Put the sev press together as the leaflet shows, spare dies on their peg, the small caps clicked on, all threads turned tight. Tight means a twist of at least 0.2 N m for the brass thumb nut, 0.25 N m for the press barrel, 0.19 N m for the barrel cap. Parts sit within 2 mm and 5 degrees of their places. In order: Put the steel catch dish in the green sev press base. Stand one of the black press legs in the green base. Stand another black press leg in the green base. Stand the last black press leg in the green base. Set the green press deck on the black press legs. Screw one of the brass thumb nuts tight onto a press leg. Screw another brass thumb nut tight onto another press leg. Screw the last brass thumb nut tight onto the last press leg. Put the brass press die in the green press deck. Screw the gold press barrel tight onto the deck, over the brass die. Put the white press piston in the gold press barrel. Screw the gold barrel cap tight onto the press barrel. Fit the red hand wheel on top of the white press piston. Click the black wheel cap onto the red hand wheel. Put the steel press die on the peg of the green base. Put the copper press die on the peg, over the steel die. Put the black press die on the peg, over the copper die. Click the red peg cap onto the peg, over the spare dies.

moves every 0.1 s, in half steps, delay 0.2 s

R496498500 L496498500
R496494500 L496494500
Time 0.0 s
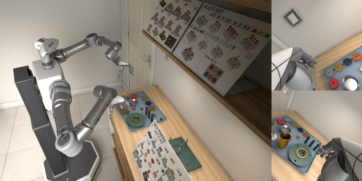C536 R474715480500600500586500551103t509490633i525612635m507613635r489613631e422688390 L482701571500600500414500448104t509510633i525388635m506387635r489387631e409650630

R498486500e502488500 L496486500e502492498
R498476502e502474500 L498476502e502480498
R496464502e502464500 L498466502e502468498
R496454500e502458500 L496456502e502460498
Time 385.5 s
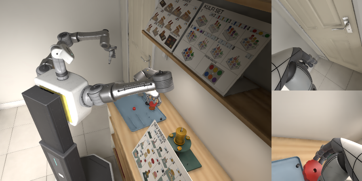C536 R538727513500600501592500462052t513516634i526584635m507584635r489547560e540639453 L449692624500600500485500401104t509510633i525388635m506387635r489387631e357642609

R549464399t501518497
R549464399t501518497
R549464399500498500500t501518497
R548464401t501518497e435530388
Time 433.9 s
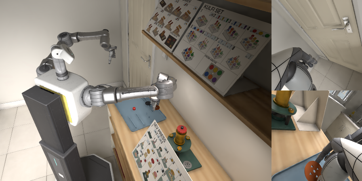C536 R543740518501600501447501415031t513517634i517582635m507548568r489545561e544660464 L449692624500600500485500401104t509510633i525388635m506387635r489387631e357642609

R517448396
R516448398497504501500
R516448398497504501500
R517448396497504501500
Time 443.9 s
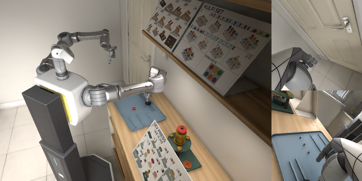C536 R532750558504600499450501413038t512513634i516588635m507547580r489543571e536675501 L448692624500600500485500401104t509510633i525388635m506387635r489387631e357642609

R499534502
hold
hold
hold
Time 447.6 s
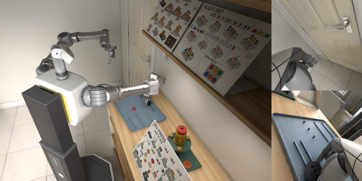C536 R530767563500600500449500414031t513516634i516581635m507547576r489543568e529688510 L448692624500600500485500401104t509510633i525388635m506387635r489387631e357642609

R507420436t500512499m500500497r500501497
R513426412t500512499m500500497r500501497
R515440399499502502500t500512498m500500497r500501497
R518450394t500512498m500501497r500501498
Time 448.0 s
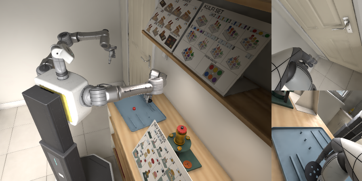C536 R532753555501600501449501414031t513516634i516581635m507547572r489544563e535679501 L448692624500600500485500401104t509510633i525388635m506387635r489387631e357642609

R516452393499504502500t500512498
R517452391t500512499i502489499r500502499
R515452390497504501500t500512499m500501499
R515452390t500512499
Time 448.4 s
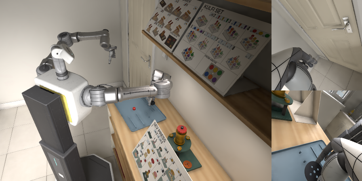C536 R536743534501600501447502415031t513516634i516581635m507548568r489545561e543670480 L449692624500600500485500401104t509510633i525388635m506387635r489387631e357642609

R515454392t500511498i501488498
R517454391497504501500t500511499
R517452391t500511499
R517452391499504502500t500511499
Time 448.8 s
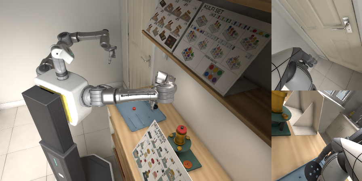C536 R539733512501600501446501416032t513517634i516581636m507549568r489547560e544661458 L449692624500600500485500401104t509510633i525388635m506387635r489387631e357642609

R517454391499504502500t500512498
R518454390t500512498
R520454390497504501500t500512498
R522454391497504501500t500512499
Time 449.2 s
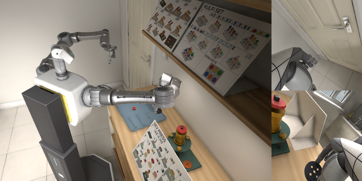C536 R543724490501600501444501417032t513517634i516581635m507549568r489547560e540652437 L449692624500600500485500401104t509510633i525388635m506387635r489387631e357642610

R523456392497504501500t500512499
R525456393t500512499
R527458394498504499500t500512498
R530458393500504500500t500512498e453476443
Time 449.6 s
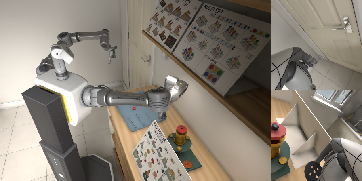C536 R549716468500600500442500419032t513516634i516581635m507549568r489547560e531642419 L448692624500600500485500401104t509510633i525388635m506387635r489387631e357642610

R533460395498504499500t500512498
R539464396498504499500t500512499
R546468397t500512499
R555474402498502499500t500512499e480476494
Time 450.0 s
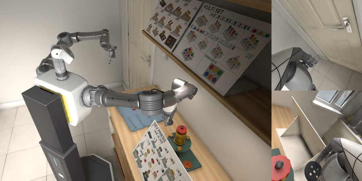C536 R556708446500600501440500420032t513517634i516581635m507549568r489547560e520636406 L448692624500600500485500401104t509510633i525388635m506387635r489387631e357642610

R565480408498504499500t500512498e493472512
R575500420t500512498e515488526
R580524431t500512498
R571558443497502496500t500512499
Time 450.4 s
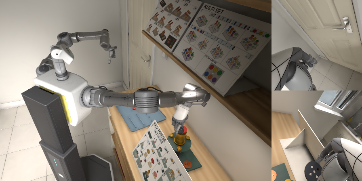C536 R568703426499600501437500422032t513517634i516581635m507549568r489547560e515631403 L448692624500600500485500401104t509510633i525388635m506387635r489387631e357643609

R556582455t500512499
R539600469499502497500t500512499
R525608479t500512498
R514614487t500512498
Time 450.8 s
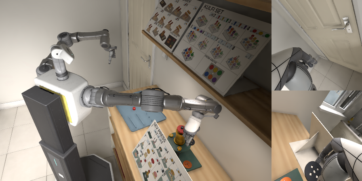C536 R582716415499600500436500423032t513516634i516581635m507549568r489547560e522635409 L449692624500600500485500401104t509510633i525388635m506387635r489387631e357643610

R508614493t500512498
R504616497499500497500t500512499
R499612497t500512499
R498592499t500512499
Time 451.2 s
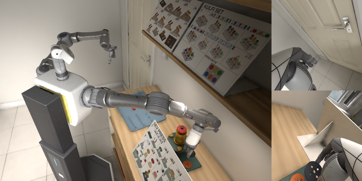C536 R585739413499600500436500423032t513517634i516581635m507549568r489547560e529644415 L448692624500600500485500401104t509510633i525388635m506387635r489387631e357642610

R496566500t501512498
R496534500t501512498
Rt501512498
R496498498t501512499
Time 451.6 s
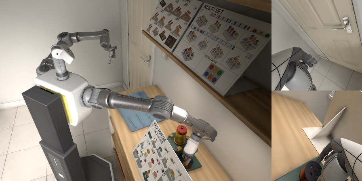C536 R586757413500600500436500423032t513517634i516581635m507549568r489547560e534655419 L449692624500600500485500401104t509510633i525388635m506387635r489387631e357642610

Rt501512499
Rt501512499
R497504501t501512499
R497508501
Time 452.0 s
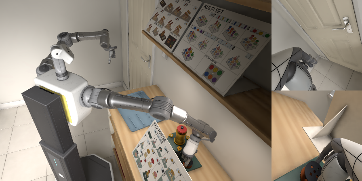C536 R585758413500600500436500423032t513517634i516581635m507549568r489547560e535656419 L448692624500600500485500401104t509510633i525388635m506387635r489387631e357642610

R496512500
R496514498
R496516500
R497516501
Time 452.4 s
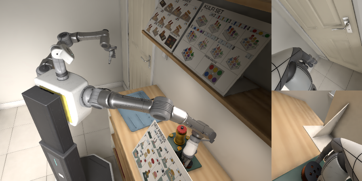C536 R585760413500600500436500423032t513517634i516581635m507549568r489547560e535657420 L449692624500600500485500401104t509510633i525388635m506387635r489387631e357642610

hold
R498502499
hold
hold
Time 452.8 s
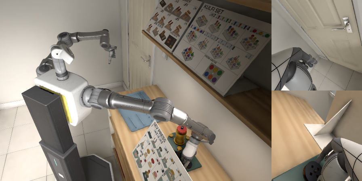C536 R585763413500600500436500423032t513517634i516581635m507549568r489547560e536659421 L449692624500600500485500401104t509510633i525388635m506387635r489387631e357642610

Rt501509499i501491499
Rt500503500i500497500
Rt500499500i500501500
hold
Rt500499500
Rt500499500i500501500
